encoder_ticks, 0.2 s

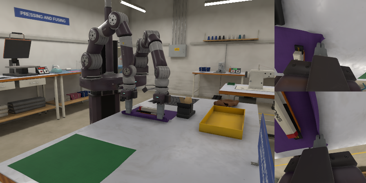R joints -20 26 26 120 -12 8 9, 335 -99 888, 1 -3 -100, 38 -92 3, 2. L joints -25 52 14 72 2 40 45, 511 -24 888, 1 -3 -100, 38 -92 3, 2. Torso joints 739. Base. Camera 1190 -678 1195, -79 59 -19, 60 80 0
1825,2342,2346,3413,1911,2142,2153,2,1767,2644,2205,2869,2073,2508,2566,2,739,0,0,2048

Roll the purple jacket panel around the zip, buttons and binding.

1753,2263,2426,3363,1712,2221,2416,3,1800,2572,2237,2938,2167,2441,2457,3,739,0,0,2048
